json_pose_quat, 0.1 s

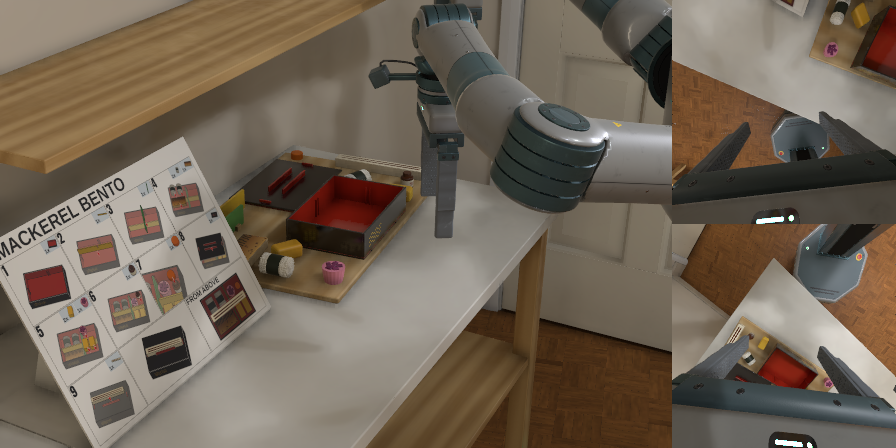R 421 -310 275, 0 0 -100, 0 100 0, 128. L 516 83 213, 0 0 -100, 0 -100 0, 128. Base. Camera 755 1481 880, -6 -90 -44, -100 7 0
{"right": {"position": [0.421, -0.310, 0.275], "rotation": [0.001, 0.000, -1.000, -0.001], "gripper": 0.128}, "left": {"position": [0.516, 0.083, 0.213], "rotation": [0.001, -1.000, 0.000, 0.001], "gripper": 0.128}, "base": [0.000, 0.000, 0.000]}

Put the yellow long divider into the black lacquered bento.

{"right": {"position": [0.421, -0.310, 0.245], "rotation": [0.000, 0.000, -1.000, -0.001]}, "left": {"position": [0.516, 0.083, 0.184], "rotation": [0.000, -1.000, 0.000, 0.000]}, "base": [0.000, 0.000, 0.001]}
